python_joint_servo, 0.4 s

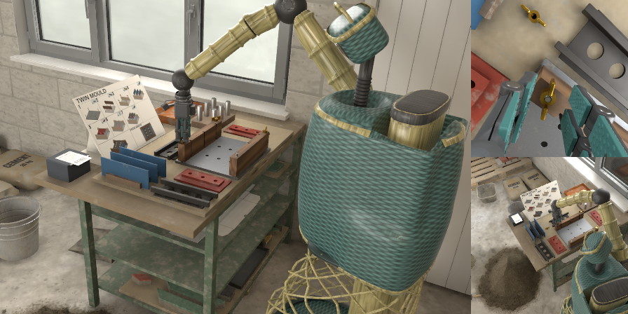R joints 139 -3 27 94 -21 -49 3, 753 33 881, 0 0 -100, 55 -83 0, 40. Torso joints 487. Base. Camera -482 1338 1654, 54 -72 -43, -79 -61 5
arm.servo_j([2.423, -0.046, 0.463, 1.648, -0.361, -0.853, 0.044])
arm.gripper.move(0.040)
torso.move(0.487)
base.move(0.000, 0.000, 0.000)

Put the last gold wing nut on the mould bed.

arm.servo_j([2.421, -0.042, 0.477, 1.639, -0.374, -0.867, 0.008])
